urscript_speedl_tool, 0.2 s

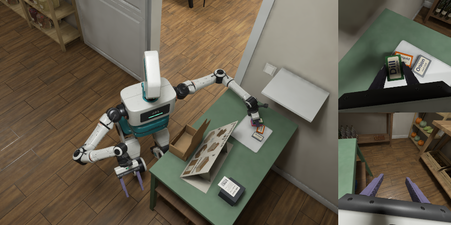R -88 1530 580, 32 71 -63, -89 0 -46, 80. L 755 1621 1157, 44 90 1, 3 0 -100, 49. Base. Camera 1666, 6 80 60, 100 -7 0

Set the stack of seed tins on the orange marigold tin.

speedl(in_tool([0.000, 0.000, 0.000, 0.00, 0.00, 0.00]), a=5) # right
rq_move(95) # right
speedl(in_tool([0.020, 0.020, 0.009, 0.30, -0.03, -0.63]), a=5) # left
rq_move(179) # left
set_base([0.000, 0.000, 0.00])
